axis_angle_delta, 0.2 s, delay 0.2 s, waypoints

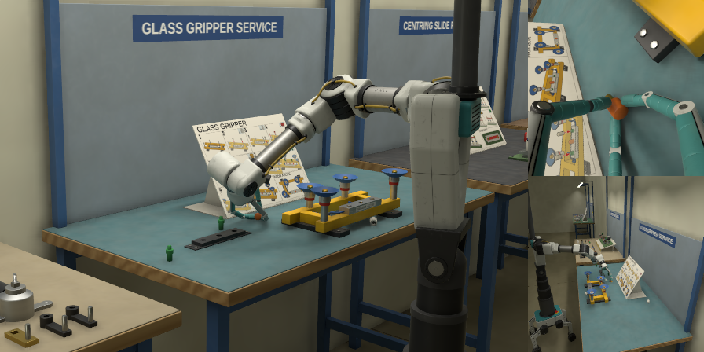R 624 -445 18, 1 -79 -62, -1 62 -79, 18, tips 0 -13 199, 13 6 200, -16 8 199. Base. Camera -273 1604 618, 39 -90 -21, -92 -40 2

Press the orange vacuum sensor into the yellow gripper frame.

position: -0.3 -0.2 3.2; rotation: 0.10 -0.89 0.44 0.4; gripper: 0.3; thumb: 0.0 0.7 -0.2; index: -1.3 -0.4 -0.4; middle: 1.2 -0.6 -0.4
base: 0.0 0.0 0.0
